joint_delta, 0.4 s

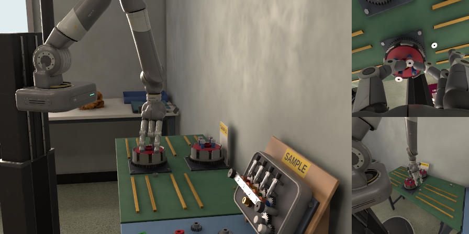R joints -12 35 18 132 -41 20 137, 398 184 117, 0 0 -100, 16 -99 0, 14, tips 0 -21 158, 30 101 174, 0 17 160, -30 100 174. Torso joints 929. Base. Camera 1012 -1365 594, -31 93 -22, 95 32 -1

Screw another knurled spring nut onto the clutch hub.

R418491415500658471821486t500503498i500500500m500496498r500500500 B500500500
